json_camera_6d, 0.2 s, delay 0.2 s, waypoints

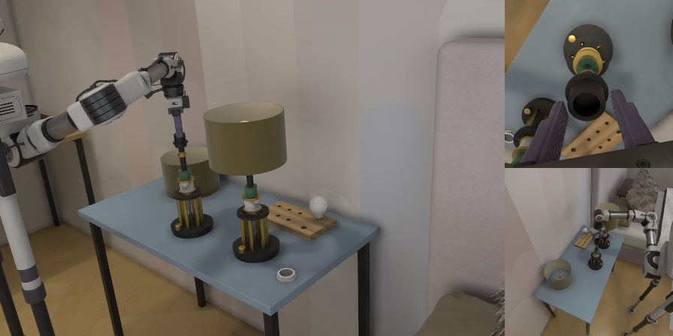R -239 -120 1635, 9 93 35, -13 -34 93, 46. Base. Camera 802, -8 -93 -35
{"arm": {"position": [-0.239, -0.120, 1.635], "rotation": [-0.987, 0.129, -0.096, -0.134, -0.338, 0.931], "gripper": 0.046}, "base": [0.000, 0.000, 0.000]}

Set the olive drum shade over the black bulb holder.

{"arm": {"position": [-0.227, -0.154, 1.685], "rotation": [-0.987, 0.129, -0.100, -0.138, -0.335, 0.932], "gripper": 0.080}, "base": [0.000, 0.001, 0.000]}
